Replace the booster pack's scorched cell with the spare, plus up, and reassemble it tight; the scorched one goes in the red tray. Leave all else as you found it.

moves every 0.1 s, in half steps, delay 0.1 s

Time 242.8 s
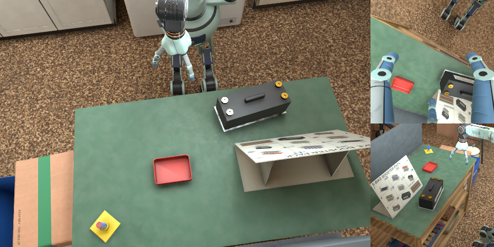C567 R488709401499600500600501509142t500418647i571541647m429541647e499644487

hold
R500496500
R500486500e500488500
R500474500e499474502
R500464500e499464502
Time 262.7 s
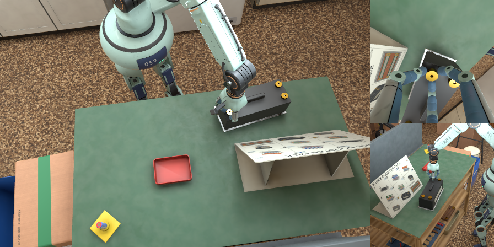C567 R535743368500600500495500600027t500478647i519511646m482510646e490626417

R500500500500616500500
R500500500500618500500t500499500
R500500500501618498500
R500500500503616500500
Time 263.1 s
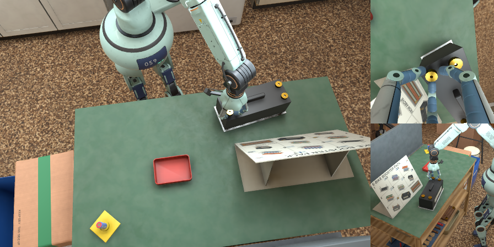C567 R536743368500600500574500567031t500476646i520512646m480511646e490626417

R498500499502618501500
R500500500500618500500
R500500500500618500500
R500500500500618500500
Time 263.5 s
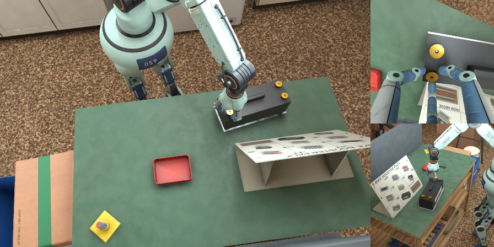C567 R535743368500600500596500472031t500476646i520512646m480511646e490626417

R500500500500616500500
R500500500500616500500
R500500500501618498500
R500500500501618498500
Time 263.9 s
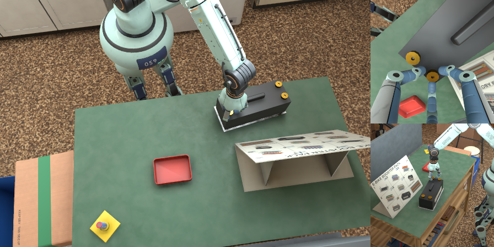C567 R535743368500600499549500413031t500476646i520512646m480511646e490626417

R500500500502618501500
R500500500502616501500
R500500500500618500500
R500500500500618500500
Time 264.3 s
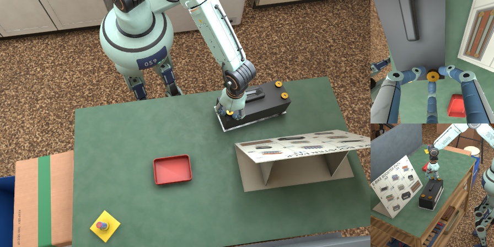C567 R535743368500600500462500408031t500476646i520512646m480511646e490626416

R500500500500616500500
R500500500500616500500
R500500500500616500500
R500500500500616500500t500504500i496498500m504498500
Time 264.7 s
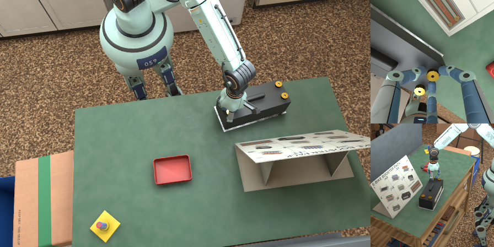C567 R535743368500600500402500483031t500476646i520512646m480511646e490626417

R500500500500618500500
R500500500500610500500t500504500i496498500
R500500500500568500500t500504500i496498500m504498500
Rt500499500i499500500m504498500
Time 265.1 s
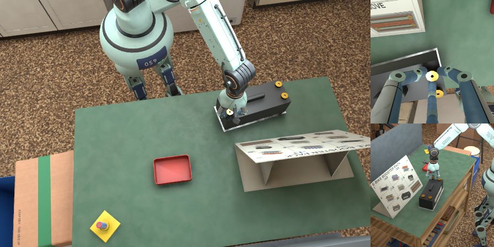C567 R535743367500600500416500554023t500480647i517510647m484509646e490626417

Rt500499500
R500500500500500500500t500504499i495498498m503498499
R500500500t500508497i490495495m507496495
R500500500500492500500t500506498i492496497m505497497
R500500500500450500500t500506497i491495496m507496496
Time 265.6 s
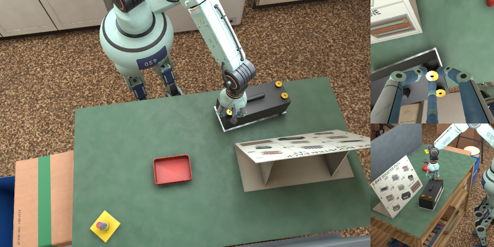C567 R535743368500600500416500555021t500480647i517509647m485509646e490626417

R500500500500406500500t500507497i491495496m508496496
R500500500500388500500t500508497i490493495m510496495
R500498500500384500500t500509496i489492494m512495494
R500498500500382500500t500510496i487491493m513494494
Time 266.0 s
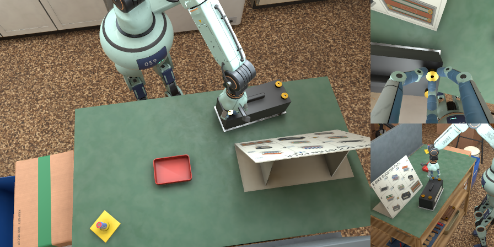C567 R535743367500600500400500499021t500481646i516510646m485508646e490626416

R500498500500380500500m514494493
R500498500498384499500
R502500501498382499500
R502498501500382500500
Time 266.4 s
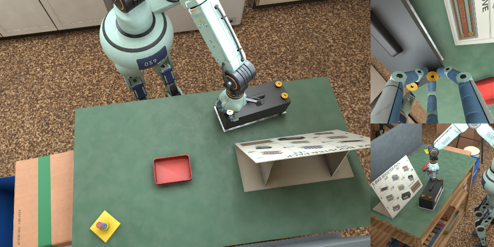C567 R535743367500600500439500421020t500482646i515510646m485508646e490626417

R500498500500384500500
R500500500500382500500
R502498501500382500500
R502498501500384500500
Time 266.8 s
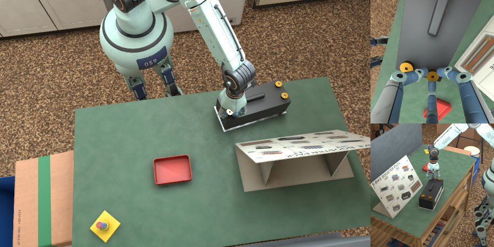C567 R535743367500600500524500403020t500482646i515510646m485508646e490626416

R500498503500384500500i487490493m514495494
R500498503500382500500
R500500503500384500500
R500500503500382500500i488491493m515494492
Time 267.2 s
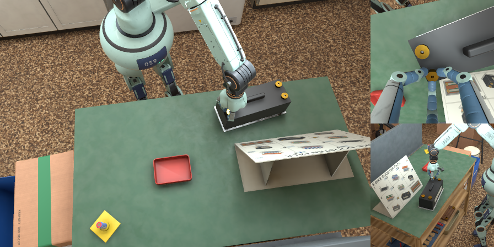C567 R535743367500600500595500468020t500482646i515510646m484509646e490626416

R500498503500382500500
R500498503500382500500
R500500503500384500500m515496493
R499498502500382500500
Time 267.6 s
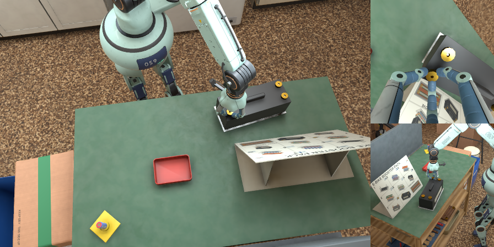C567 R536743367500600500589500545020t500481646i515509646m485508646e490626416

R499498502500380500500
R500500503500382500500
R500498503498384499500t500508497i490494495m511496495
R499498502498382499500t500503499i497498499m504499499
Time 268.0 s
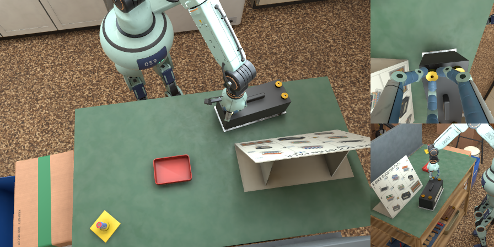C567 R536743367500600500522500598020t500481646i515509646m485509646e490626416

R499498502500398500500t500499500i501501500m499501500
R499500502500482500500t500497500i503502500m497502500
R499500502500570500500t500496500i503502500m496503500
R500500500502610501500m497502500
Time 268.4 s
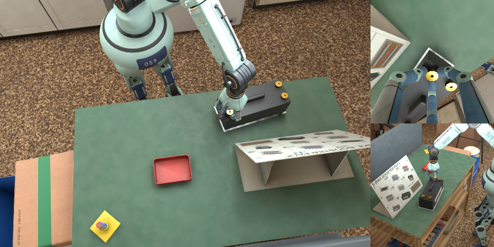C567 R536743367500600500465500594024t500479647i517510647m484509646e489626417

R500500500502618501500i502501500m497502500
R500500500500616500500i502501500
R500500500500616500500
R500500500500618500500i501500500
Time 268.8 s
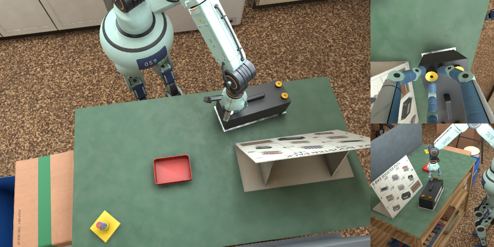C567 R535743368500600500548500588030t500476647i520512647m480512646e489625417

R500500500500618500500
R500500500502618501500
R500500500502616501500
R500500500500616500500
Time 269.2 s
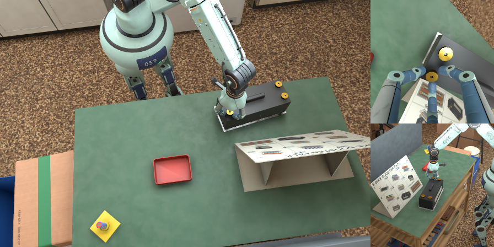C567 R535743368500600500599500516031t500476647i521512647m480512646e490626417

R500500500500616500500
R500500500500616500500
R500500500500618500500
R500500500501618498500
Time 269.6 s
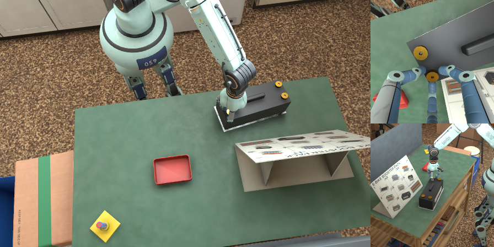C567 R535743368500600500575500433031t500476647i521512647m480512646e490626417

R500500500501618498500
R500500500500618500500
R500500500500616500500
R500500500500616500500
